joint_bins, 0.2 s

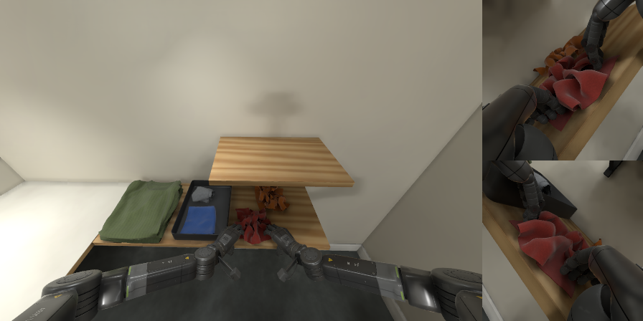R joints 43 47 -93 97 -31 -28 97, 446 -134 0, 33 19 -93, 81 46 38, 73, tips 15 3 125, 21 91 125, 4 91 125, -13 91 122, -28 93 108. L joints 37 31 -84 93 -20 -36 78, 448 19 0, 33 -19 -93, -80 46 -38, 74, tips 15 -2 124, 21 -91 125, 4 -92 125, -13 -92 122, -28 -93 108. Torso joints 399. Base. Head 0 35. Camera 79 -1 708, 81 0 -58, 0 -100 0

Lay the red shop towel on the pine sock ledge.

127 127 129 127 126 128 129 195 128 128 128 128 128 128 128 128 128 128 128 128 128 128 128 127 128 129 126 126 129 129 196 128 128 128 128 128 128 128 128 128 128 128 128 128 128 128 128 128 128 128 128 128
